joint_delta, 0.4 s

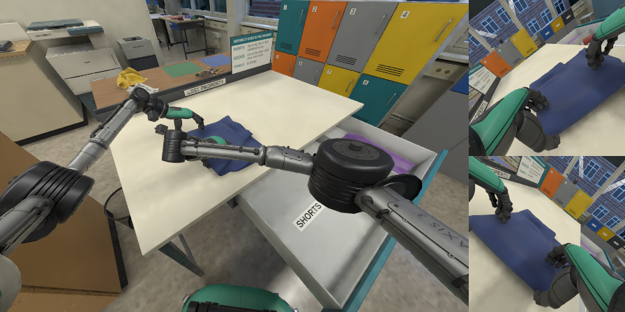R joints 86 -8 -92 73 32 -104 115, 539 117 819, 18 -3 -98, 80 -57 16, 62, tips 15 9 124, 21 85 125, 4 86 125, -13 86 122, -26 84 111. L joints 67 33 -36 53 88 -71 -54, 672 239 822, 3 -19 -98, -57 80 -17, 61, tips 15 -9 124, 21 -85 126, 4 -85 125, -12 -86 122, -28 -87 109. Torso joints 187. Base. Head 6 36. Camera 172 9 1231, 68 8 -73, 10 -100 -2

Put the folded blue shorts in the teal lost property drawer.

R487497492489490511505500t500500500i500500500m500500500r500500500l499504498 L492493501485499509484501t500500500i500500500m500500500r500500500 E499500
